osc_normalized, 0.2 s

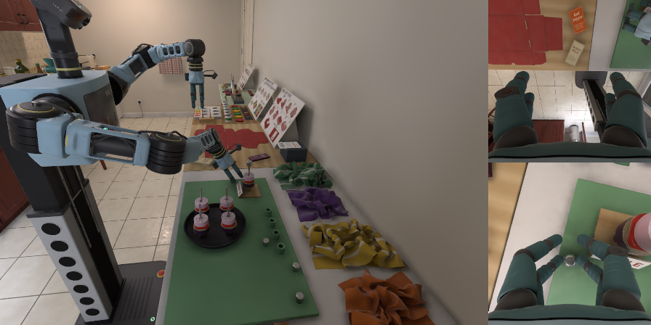R 551 75 902, 48 13 -87, 25 -97 -1, 20, tips 19 -18 131, 19 18 131, -19 18 131, -19 -18 131. L 402 305 1169, 0 0 -100, 0 -100 0, 112, tips 19 66 131, 19 -66 131, -19 -66 131, -19 66 131. Base. Camera 455 -787 1444, 13 87 -48, 99 -14 2

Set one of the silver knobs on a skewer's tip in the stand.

[-0.001, -0.002, -0.007, 0.000, 0.000, 0.000, 0.73, 0.000, 0.000, 0.000, 0.000, 0.000, 0.000, 0.000, 0.000, 0.000, 0.000, 0.000, 0.000, 0.000, 0.000, 0.000, 0.000, 0.000, 0.000, -1.00, 0.000, 0.000, 0.000, 0.000, 0.000, 0.000, 0.000, 0.000, 0.000, 0.000, 0.000, 0.000, 0.000, 0.000, 0.000]
